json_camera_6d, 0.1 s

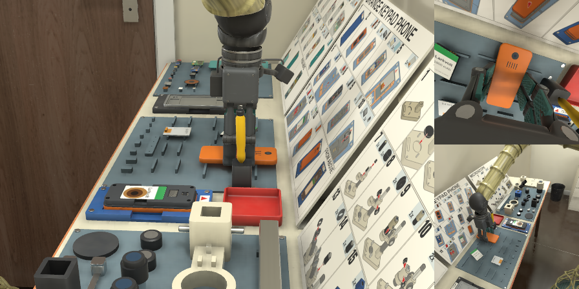R 38 6 949, -1 92 39, -7 39 -92, 55. Base. Camera 404, 0 -92 -39
{"arm": {"position": [0.038, 0.006, 0.949], "rotation": [0.998, 0.032, -0.059, -0.067, 0.393, -0.917], "gripper": 0.055}, "base": [0.000, 0.000, 0.000]}

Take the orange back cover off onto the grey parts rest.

{"arm": {"position": [0.037, 0.008, 0.951], "rotation": [0.998, 0.031, -0.059, -0.067, 0.393, -0.917], "gripper": 0.045}, "base": [0.000, 0.000, 0.000]}
